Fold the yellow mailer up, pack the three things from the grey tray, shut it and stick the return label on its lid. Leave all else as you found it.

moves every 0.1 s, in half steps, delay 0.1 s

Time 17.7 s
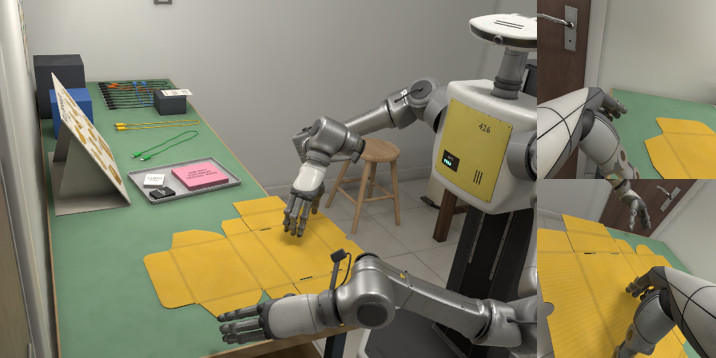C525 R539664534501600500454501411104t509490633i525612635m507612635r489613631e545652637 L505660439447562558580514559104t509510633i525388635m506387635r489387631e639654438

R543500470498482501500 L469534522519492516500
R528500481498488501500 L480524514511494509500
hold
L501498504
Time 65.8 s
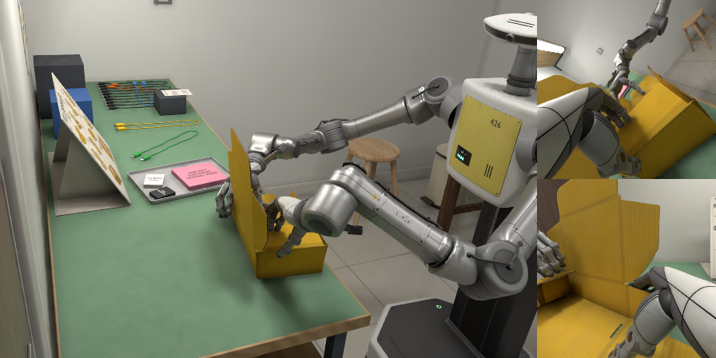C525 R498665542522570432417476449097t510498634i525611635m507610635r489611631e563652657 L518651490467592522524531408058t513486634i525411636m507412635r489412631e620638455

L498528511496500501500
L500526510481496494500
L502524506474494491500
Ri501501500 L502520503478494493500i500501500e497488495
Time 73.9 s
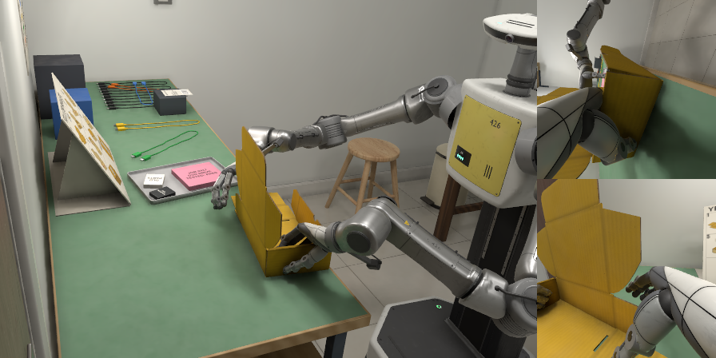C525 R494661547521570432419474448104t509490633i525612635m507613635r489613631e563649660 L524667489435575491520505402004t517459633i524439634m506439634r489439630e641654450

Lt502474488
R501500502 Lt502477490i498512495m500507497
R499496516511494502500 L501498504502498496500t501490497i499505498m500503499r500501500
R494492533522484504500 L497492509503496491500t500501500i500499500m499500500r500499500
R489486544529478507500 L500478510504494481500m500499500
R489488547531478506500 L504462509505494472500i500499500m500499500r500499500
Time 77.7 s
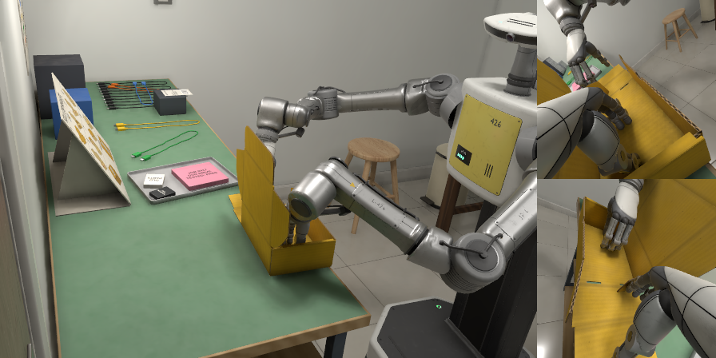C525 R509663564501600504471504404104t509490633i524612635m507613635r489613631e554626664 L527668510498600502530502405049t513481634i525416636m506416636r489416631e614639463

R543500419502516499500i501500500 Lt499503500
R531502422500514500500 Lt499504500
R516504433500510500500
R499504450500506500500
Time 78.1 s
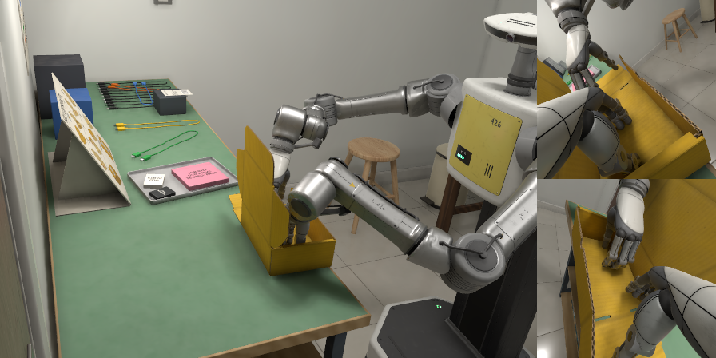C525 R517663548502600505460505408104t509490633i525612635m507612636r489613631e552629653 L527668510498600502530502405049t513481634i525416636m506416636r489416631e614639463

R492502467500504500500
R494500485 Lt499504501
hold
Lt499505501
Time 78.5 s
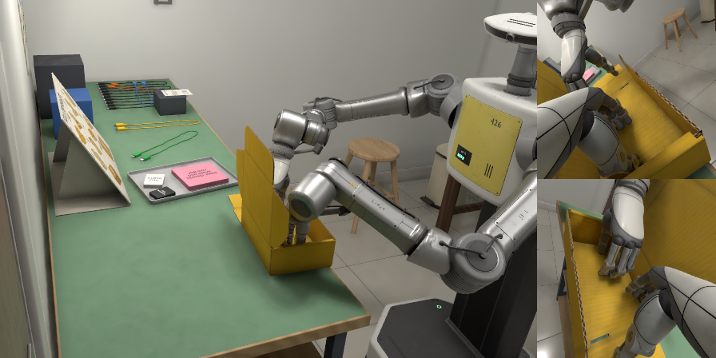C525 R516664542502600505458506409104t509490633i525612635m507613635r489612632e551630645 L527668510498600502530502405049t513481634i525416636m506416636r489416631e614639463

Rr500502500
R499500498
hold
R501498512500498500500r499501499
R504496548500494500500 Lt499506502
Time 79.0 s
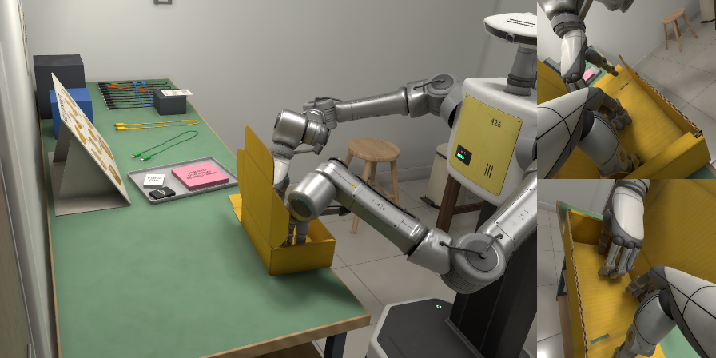C525 R516664542502600505458505409104t509490633i525612635m507613635r489614632e551630645 L527668510498600502530502405049t513481634i525416636m506416636r489416631e614639463

R500494573500490500500
R484496572500488500500 L502520499504500499500
R470498555500488500500r500499500 Lt499507501
R463500548499488498500 Lt499506500
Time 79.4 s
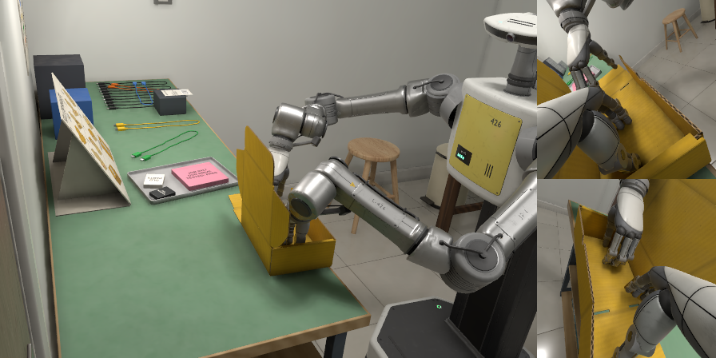C525 R515663554501600505464505407104t509490633i525612635m507613635r488614631e553628656 L527668511498600502530502405049t513482635i525416636m506416636r489416631e614639463

R467498550499492498500
R473494560498498501500
R484490572498498501500
R492490586500484500500
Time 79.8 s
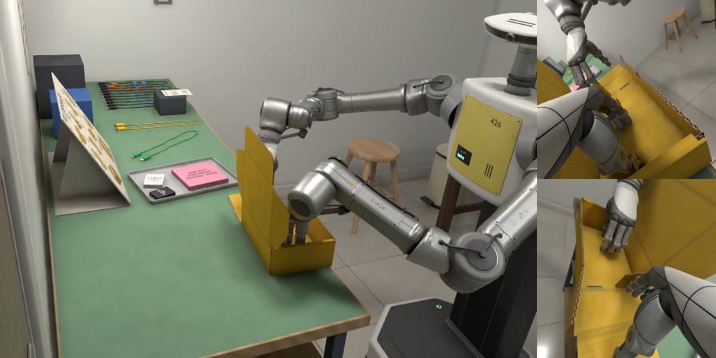C525 R508662565501600503469504405104t509490633i525612635m507613635r488613631e554626664 L527668511499600502530502405049t513482634i525416636m506416636r489416631e614639463

R502492594502472499500 Lt499506500
R516492593502468499500
R539494585502474499500e534474569
R569496564502486499500
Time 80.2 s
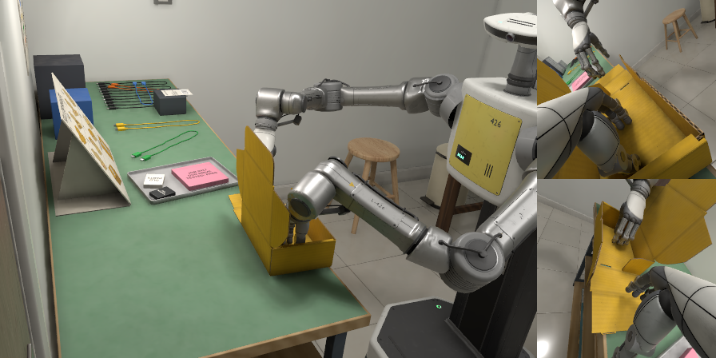C525 R509661584500600503485503401104t509490633i525612635m507613635r488613631e560622678 L527668511499600502530502405050t513482634i525416636m506416636r489416631e614639463

R590498545503494498500
R600498535
R598500522503500498500
R596504494502502499500
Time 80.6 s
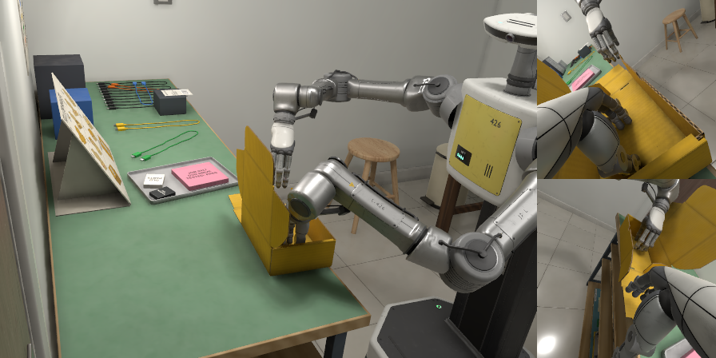C525 R525660596499600504492504400104t509490633i525612635m507613635r488613631e569617693 L527668511499600502530502405050t513482634i525416636m506416636r489416631e614639463

R585510461501506497500
R569514430501508497500 Lt499505501
R534514426
R476514451502500499500
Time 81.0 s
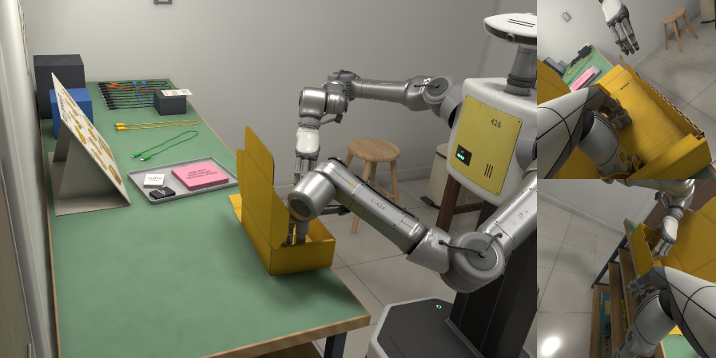C525 R542662590500600505488505401104t509490633i525612635m507613635r488613631e571620695 L527668511499600502530502405050t513482634i525416636m506416636r489416631e614639463

R429510479503494498500
R413502483504486499500 Lt499506502
R418494469506480501500
R426490449507478500500 Lt499506501
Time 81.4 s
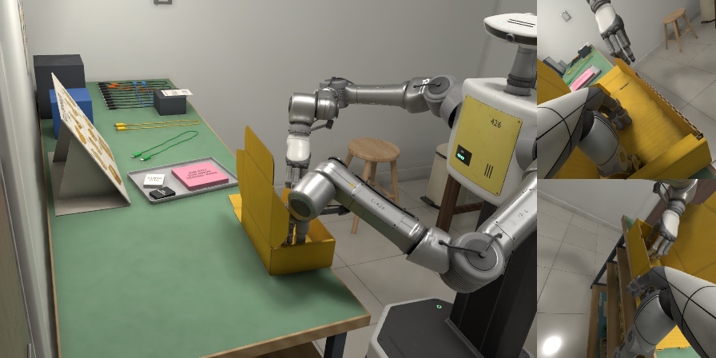C525 R532664583501600507492507401104t509490633i525612635m507613635r489613631e564622684 L527668511499600502530502405050t513482634i525416636m506416636r489416631e614639463

R433488435508478502500r500501501
R445490428508478502500
R463492426507480503500
R489496428502480503500r500499500
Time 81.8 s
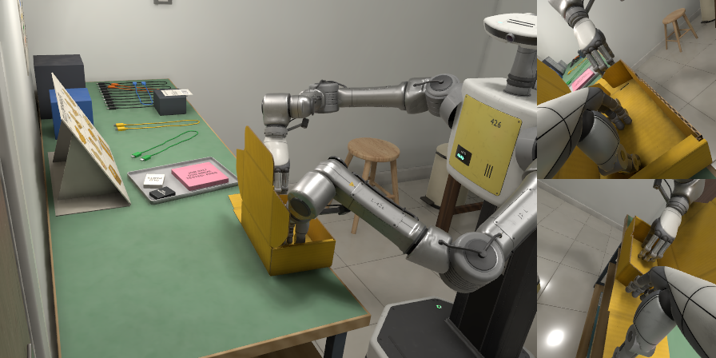C525 R518662571500599513509513401104t509490633i525612635m507612636r489614632e554621665 L527668511499600502530502405050t513482634i525416636m506416636r489416631e614639463

R514498429499480503500
R534500437500482500500m499501499
R545500449500484500500m499500500
R545500471i500502500
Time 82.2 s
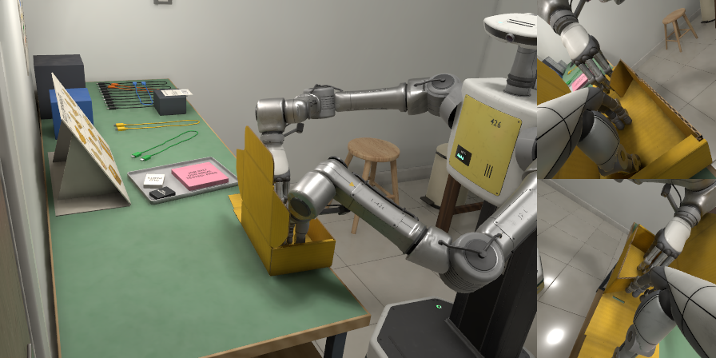C525 R519662558497599514522514404104t509490633i525611635m507613635r489613632e549621651 L527668511499600502530502405050t513482634i525416636m506416636r489416631e614639463

R536500489
R519500499i500502499
R506500501500500500500
R502500499 Lt499506500
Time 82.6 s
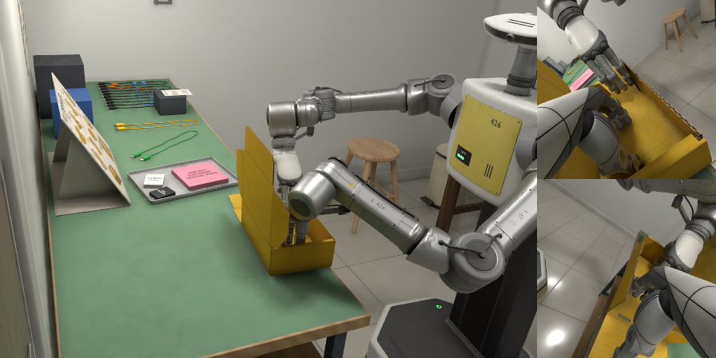C525 R526662554497599513526514404104t509490633i524612635m506613635r489613632e549622650 L527668511499600502530502405050t513482634i525416636m506416636r489416631e614639463

hold
Ri501501500
Ri501499500
R491500511500502500500i501498501 L504520495503500501500
R465500541500506500500i501498501 L502520496500500500500t499505501
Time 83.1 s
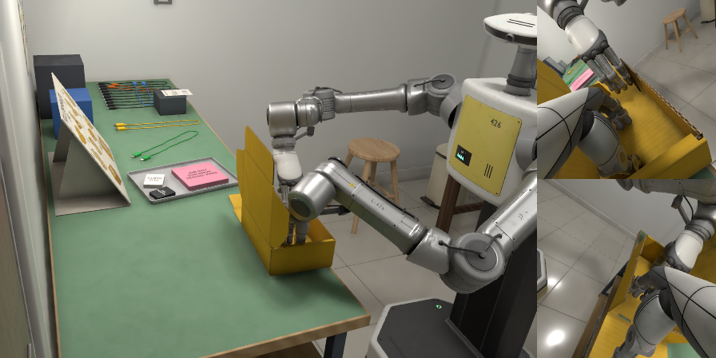C525 R526662554497599513526514404104t509490633i524611635m506613635r489613632e549622650 L527668511499600502530502405050t513482634i525416636m506416636r489416631e614639463

R455500568500514500500i501496501 L503518498499500498500
R472500578500520500500i500497501e517490566 L503518498499500498500
R490500577496524501500i500502500
R493502581486524500500i500505499m501500500 Li500500499m500499500
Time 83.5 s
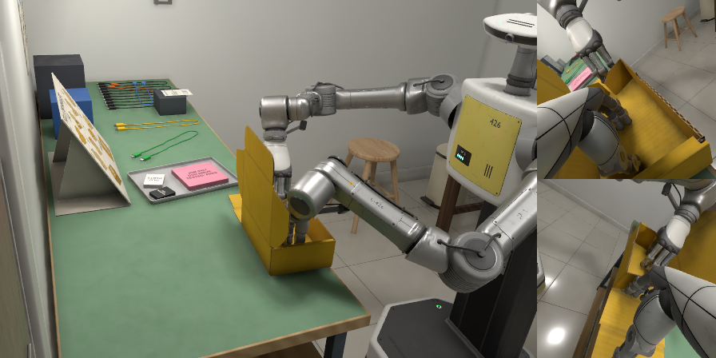C525 R519662568498599513515513402104t509490633i525608636m506613635r489613632e552621660 L527668511499600500530500405049t513482634i525417636m506417635r489416631e613638463

R488506584476524500500
R489510586470524499500
R504514580468522496500
R528522568465516495500 Li500500501
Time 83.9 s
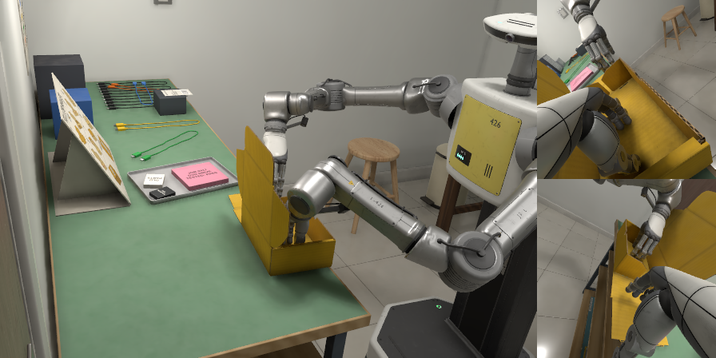C525 R517663584499600495498495400104t509490633i525612635m507613635r489613632e562623681 L527669511499600499530500405049t513483634i525417635m506417635r489416631e613638463

R549530561463510496500 Li500499501m501498500
R562534554462508497500 Lt499504500
R560546548462506497500
R546568531463502496500 Lm500501500
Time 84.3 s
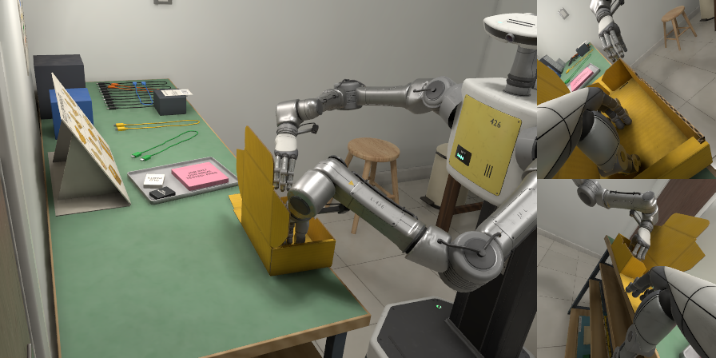C525 R527669596500595469489469405104t509490633i525613635m507613635r489613632e580628701 L527669511499600500530500405050t513483634i525417635m507415635r489416631e613638463

R529590514467500494500
R515606497468498493500
R494604487475496495500e521606454 Lt499503501
R461582476483496497500
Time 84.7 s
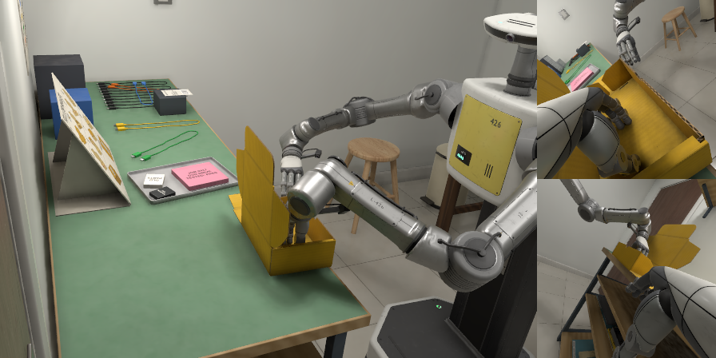C525 R533687598503585447488448415104t509490633i525613635m507613635r489613632e594644705 L527669511499600500530500405050t513482634i525417635m507416635r489416631e613638463

R446550472491498497500
R464520479 Li500498501
R490504492
hold
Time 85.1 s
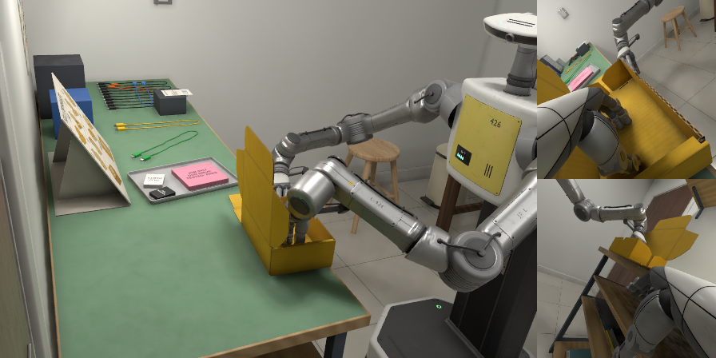C525 R525696594505581442489443419104t509490633i525613635m507613635r489613632e592657694 L527668511499600500530500405049t513482634i525417635m507417635r489416631e613638463

hold
R497470507
R495438513
R496412512509498499500
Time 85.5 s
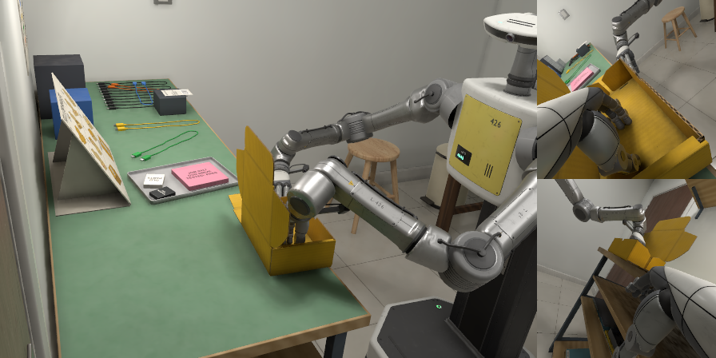C525 R524692595505581442488443419104t509490633i525613635m507613635r489613632e592656695 L527668511499600500530500405049t513482634i525417636m507417635r489416631e613638463

R499406506516496499500e465422527
R496418501517488500500e455428509 Li500497500
R492442498516480501500r500501499
R489454498514476500500
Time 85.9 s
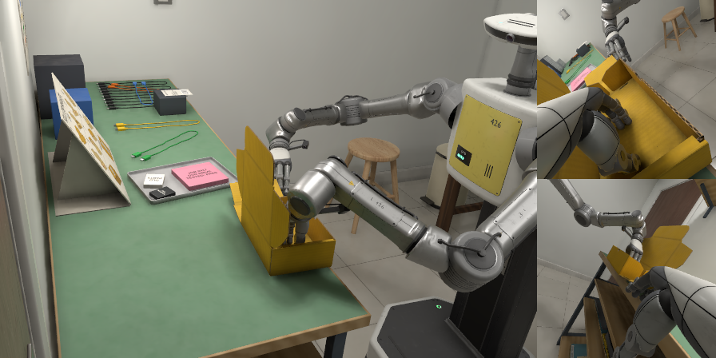C525 R524676597508587451493451413104t509490633i525613635m507612636r489613632e586642700 L527668511499600500530500405049t513482634i525417636m507417635r489416631e613638463

R489458498514476500500m499501500 Lt499503500
R491458494515476504500
R490458490515476507500
R489460488515474507500
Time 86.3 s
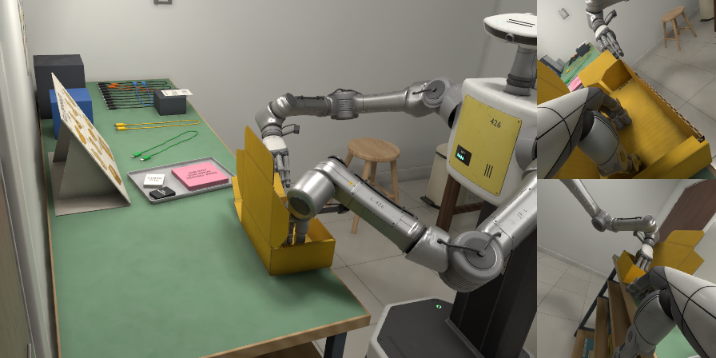C525 R522667597514592462510461408104t509490633i525613635m507613636r488613631e577635695 L527669511499600500530500405049t513482634i525417635m507417635r489416631e613638463

R489462488515476507500m499500499
R493476490508484504500r500502500
R498490494
R501498497500500500500
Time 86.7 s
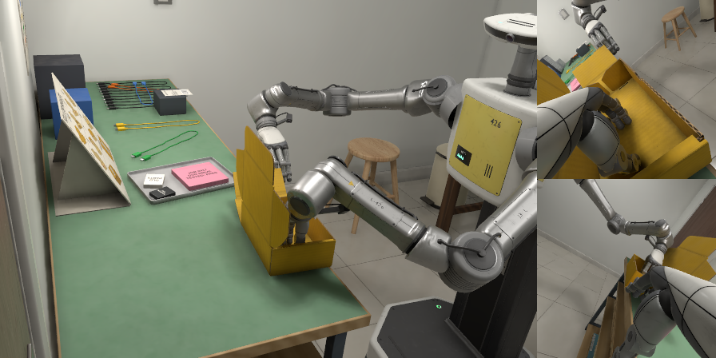C525 R520662595515595471524468408104t509490633i525613635m506612635r489614631e569630688 L527669511499600500530500405049t513482634i525416635m507417635r489416631e613638463

hold
R501496497501500502500m499501500
R496486491505490504500
R493474483508482509500r501500500
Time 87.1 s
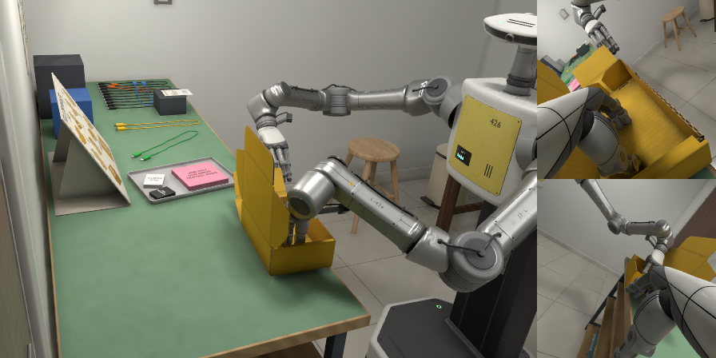C525 R520661595514595472525469408104t509490633i525613635m506613635r488614631e569630688 L527669511499600500530500405049t513482634i525417635m507417635r489416631e613638463

R491466477511476512500
R493464476512476511500
R492466471511476512500m499500501 Li501497500
R494468470510476515500r500501499
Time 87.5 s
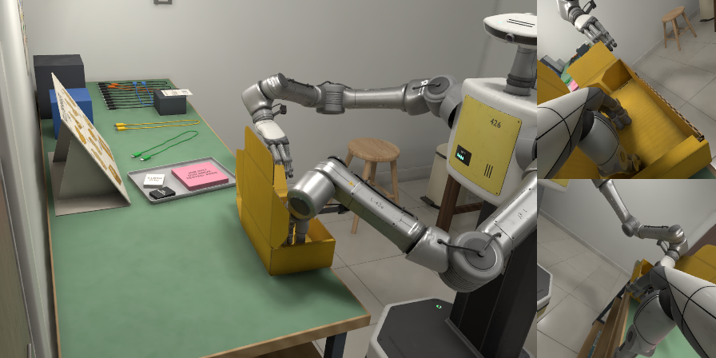C525 R518655592510598481542479412104t509490633i525613635m506613635r489613632e562626680 L527669511499600500530500405049t513482634i525416635m507417635r489416631e613638463

R494470467510476515500
R492470464510480515500m500499500r499501499
R477470443509490516500
R461470423507504517500 Li500497501m499500501
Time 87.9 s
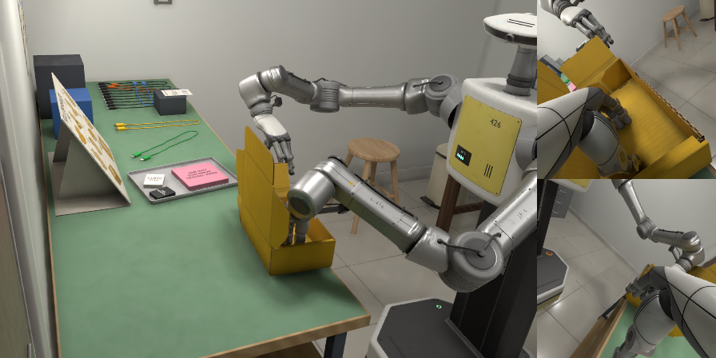C525 R516649585502599489557490419104t509490633i525613635m506613636r489613631e556622671 L527669511499600500530500405049t513482634i525416635m507417635r489416631e613638463

R465478425506514515500e476480444
R477484443502520513500r500500501e487484470
R486490456501522512500
R490492461501520509500
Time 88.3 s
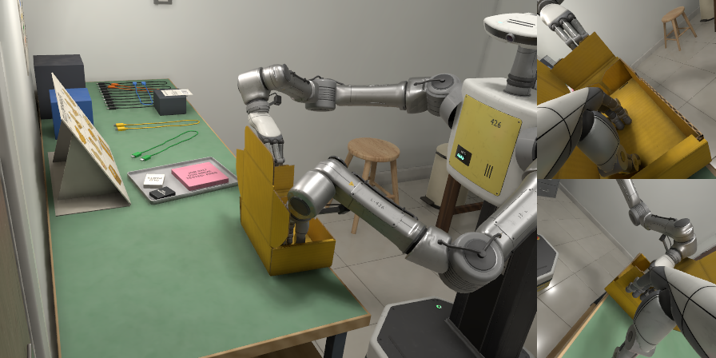C525 R509645572492599493549498413104t509490633i525613635m506612636r489614631e551617660 L527669511499600500530500405049t513482634i525416635m506417635r489416631e613638463

R493494473502512506500m500501500 Lm500499500
L502518496
R501500497
Rm500501499
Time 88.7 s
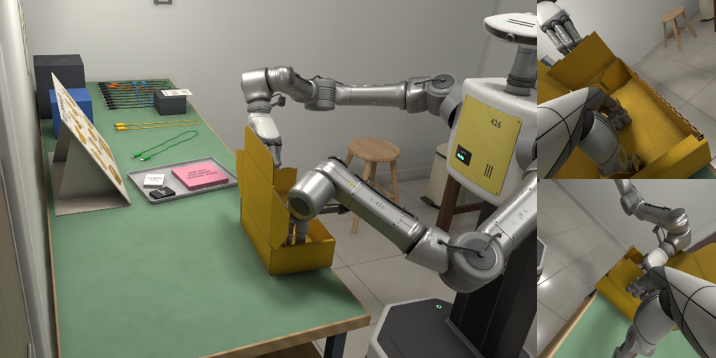C525 R508644568488599494543500410104t509490633i525613635m506612636r489614632e550616658 L527669511499600500530501405049t513482634i525416635m506416635r489416631e613638463

hold
hold
R501502497m501502500
R499502496
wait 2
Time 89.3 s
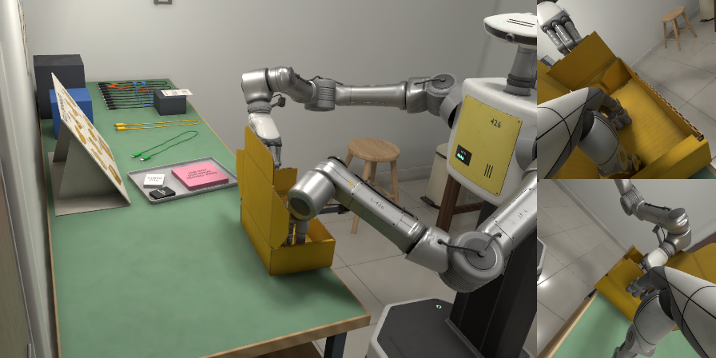C525 R507644567488599494543500410104t509490633i525613635m507613635r489614632e550617658 L527669511499600500530500405049t513482634i525416635m506416635r489416631e613638463

hold
R498488490498510501500t501506501i500497501m499497500r500496500
R495476479497518502500t502510501i500493501m499493500r500492500
R492468474496522501500t502512501i500490501m499490500r500490500
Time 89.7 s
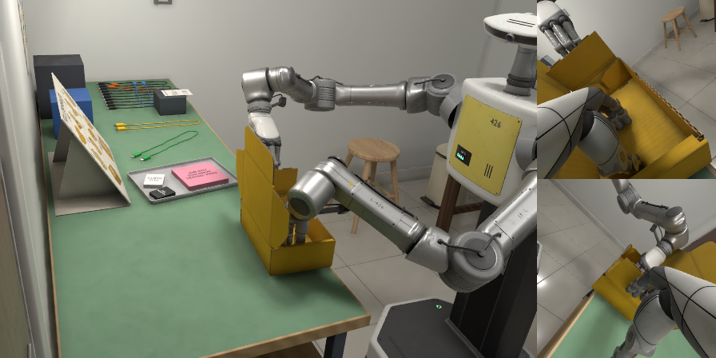C525 R507643566487599494539499408102t509493634i525611635m507611635r489611632e550617658 L527669511499600500530500405049t513482634i525416635m506416635r489416631e613638463

R492472471496520501500t502511500i500490500m500490500r500490500
R494484467494512502500t502510500i500491499m500490500r500490500
R498498462490502502500t502510500i500491499m500490500r500489500 Lm500499501
R499508460488498504500t501505500i500491500m500490500r500489500
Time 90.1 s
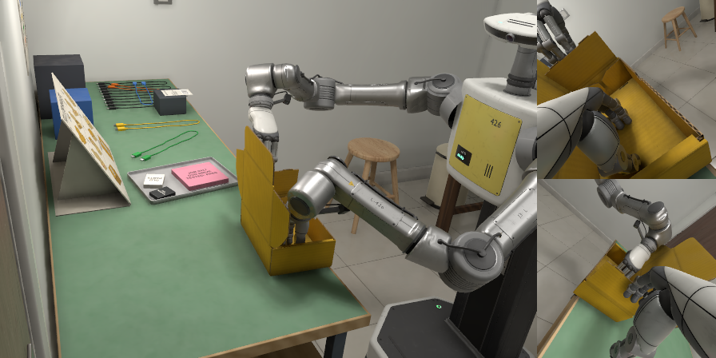C525 R505638560486599492528496404074t511507634i525597636m507597635r489598632e549615656 L527669511499600500530500405049t513482634i525416635m506416635r489416631e613638463

R502514457487498502500t501504500i500495500m500495500r500496500
R502520457487498502500t501503500i500495500m500496500r500496500 Li501498500
R500524458487498502500t500507500i500496500
R503528462487498502500t501517498i499490499m500496499r500497500
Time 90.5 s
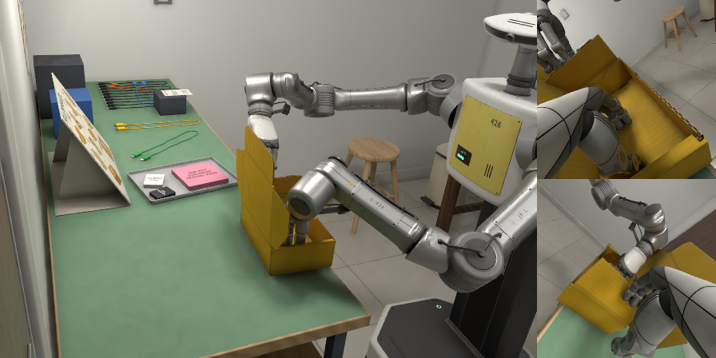C525 R505641551485597482530487406059t512513634i525589635m507587635r489590632e549620652 L527669511499600500530501405049t513482634i525416635m506416635r489416631e613638463

R504530468488498501500t502523497i499487499m500494499
R507532471490498502500t499496500i500504500m500502500
R506530477490498502500i501511501 Li500498501
R504522485i501516502
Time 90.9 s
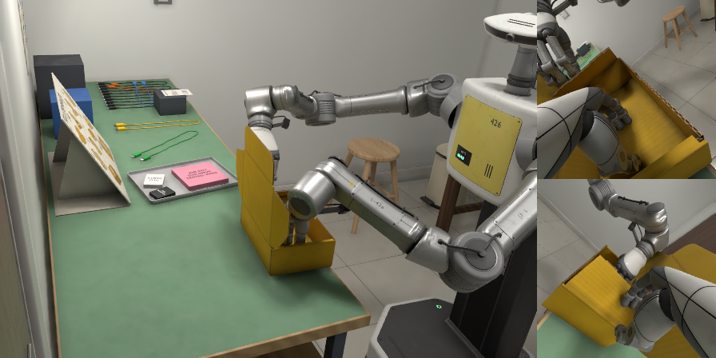C525 R506647544484595474532480407040t514525633i524578634m507585635r489588632e550626649 L527669511499600500530500405050t513482634i525416635m506417635r489416631e613638463

Ri501513501
Ri501508500
Rt500499500 Lm500498500
R502502499498500501500
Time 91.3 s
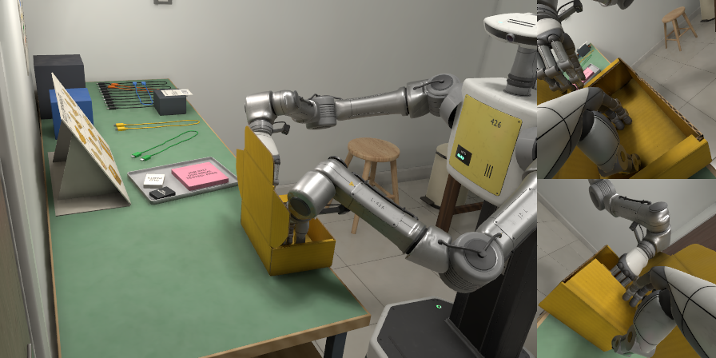C525 R507648543484595472532478408059t513515634i525592635m507588635r489588632e551629649 L527668511499600501530501405049t513482634i525416636m506417636r489416631e613638463

R501512494490496500500i501501500 Li499498500
R502522492482490498500i501500500
R500528490476488497500i500499500
R502528489476490497500i500498500
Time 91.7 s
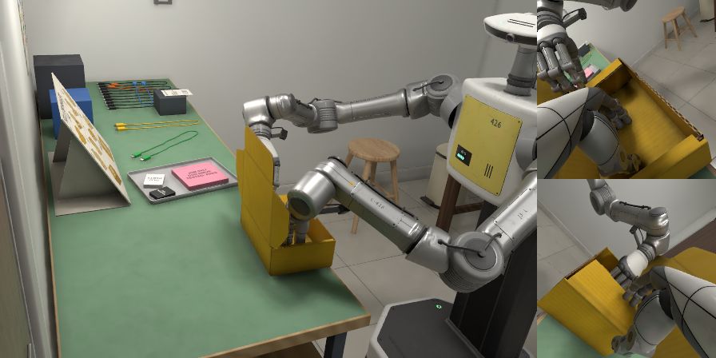C525 R507651542486592463536469412060t513514634i525592635m507588635r489588632e552632649 L527669511499600500530501405050t513482634i525416636m506415635r489416631e613638463

R504528488493496500500i500497500 Lm501500500
R505528489511502505500
R506528491523506508500i500497500
R505524494526508509500
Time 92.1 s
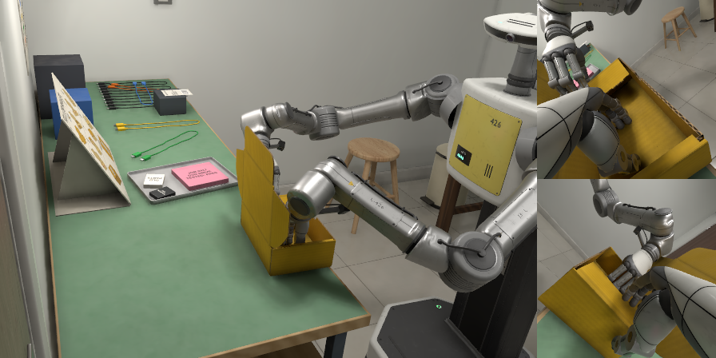C525 R507657540486591460538468413058t513514634i525589635m507588635r489588632e554637648 L527669511499600500530501405050t513482634i525416635m507415635r489416631e613638463

R503514498517504507500i500498500 Lm500501500
R502506499507502503500
Li499499500
Ri500498501 Lm499501500
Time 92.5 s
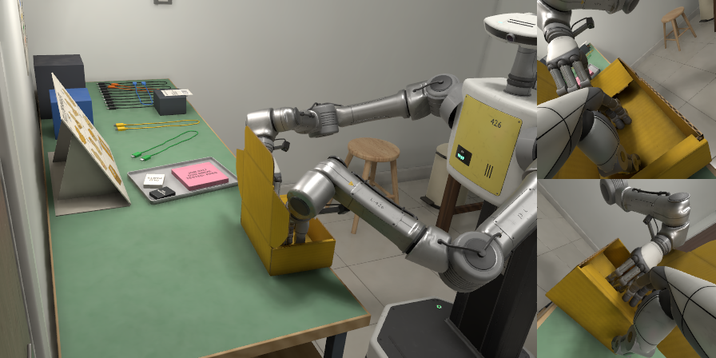C525 R508659540481594470536478409058t513514634i525588635m507588635r489588632e553635647 L527669511499600500530500405050t513482634i525416635m507416635r489416631e613638463

Rt500502500i500499500m500499500r500498500 Lt500502501
R501504497503500501500t501505500i500500501m500495500r500495500
R502506496507500500500i500501500 Li500499500
R501514497514500503500t501504500m500495500r500495500
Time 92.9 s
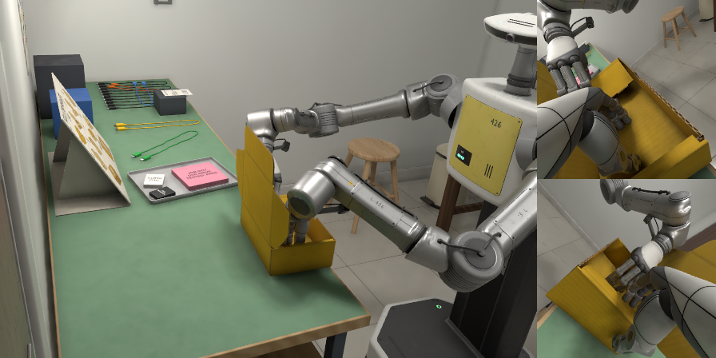C525 R508659539481594471536479409054t513517634i525588636m507585635r489585632e553635647 L527669511499600500530500405050t513482634i524416635m506416635r489416631e613638463

R499520498519502504500t501504500m500501500r500495500
R500520500518502502500m500501500r500494500
R499516503513500501500t501503500r500494500e493486490
R498512504507498500500t500503500r500494500 Li500500501
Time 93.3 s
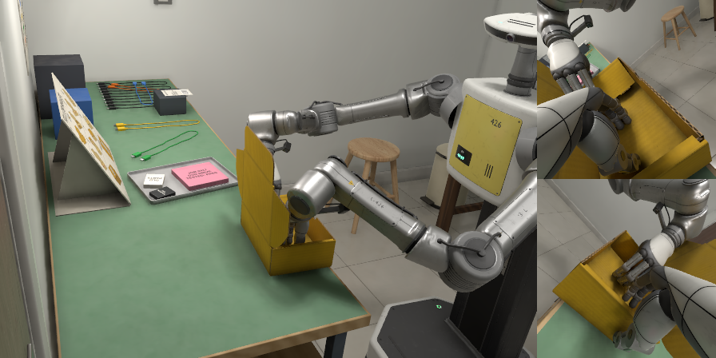C525 R508663540480596482536490407050t514521634i525589636m506586635r489579632e551632644 L527669511499600500530500405049t513482634i525416635m506416635r489416631e613638463

R496512505507498500500t500503500r500499500 Lt499503500
R496510505509500499500t500503500 Lm500500501
R499510506510500500500t500503500
R499508506508500502500t500503500 Lm501500500
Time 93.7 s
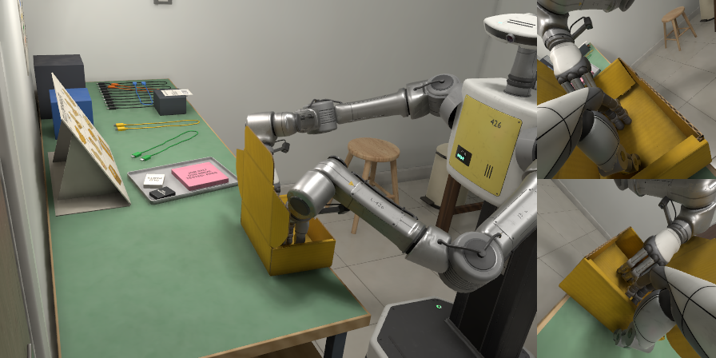C525 R507665541480597487536495407047t514524634i525589636m507585635r489577632e550631643 L527668511499600500530501405049t513482634i525416636m506417636r489416631e613638463

R498508504508500502500t500503500
R498508504t500503500 Li500500499
R498506504503500501500t500503500
R497506507499498498500 Lm499500500
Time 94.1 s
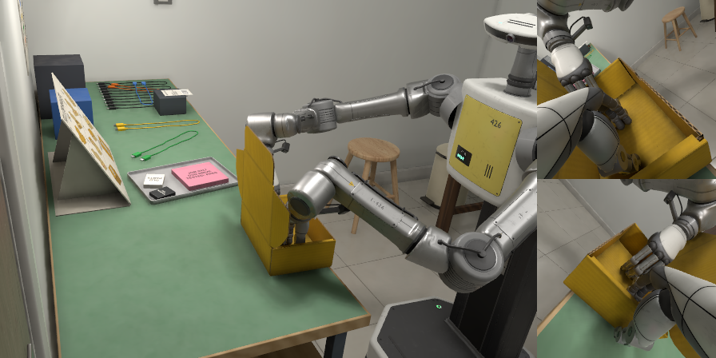C525 R507666542479597491537499407043t515528634i525589636m507585635r489578632e550629642 L527669510499600500530501405050t513482634i525416635m507416635r489416631e613639463

R497504507496498498500t500502500 Li500501500
R497504507492498496500t500502500
R497504507491496497500t500502500
R495504506491496497500t500502500 Lm500499500
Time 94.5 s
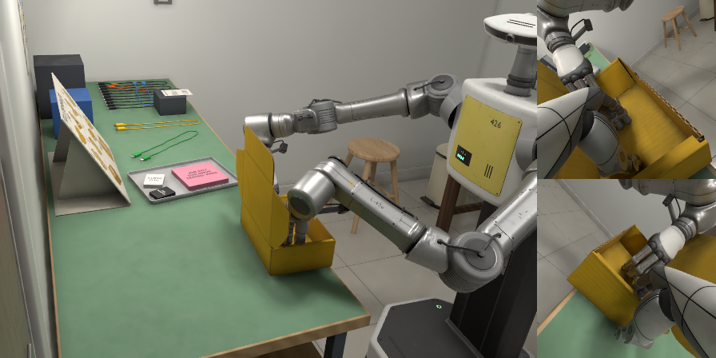C525 R506667543481597487538495408041t515530634i525589636m507585635r489579632e551631643 L527669511499600500530500405050t513482634i525416635m506417635r489416631e613638463

R496502505492498496500t500502500
R498502504t500502500r500498499 Lm500499501
Rr500498499 Li500501501
R500500500500500500500t500502500r500498499
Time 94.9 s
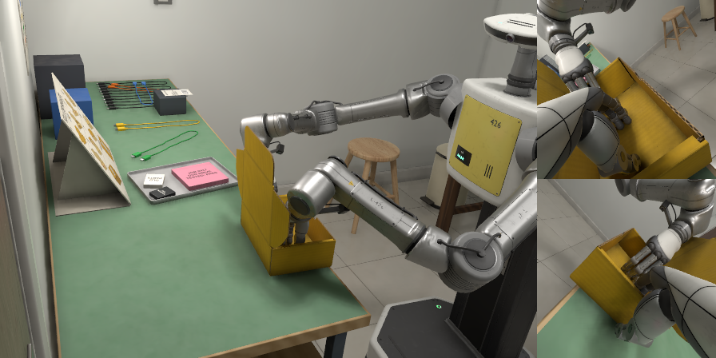C525 R506667544483597482540490409038t516533634i525589636m507585635r489580632e551632645 L527669511499600500530500405050t513482634i525416635m506417635r489416631e613638463

Rr500499500
Li500501500
Rt500501500r500499500
Rt500502500
Lm500498500
Rr500499500
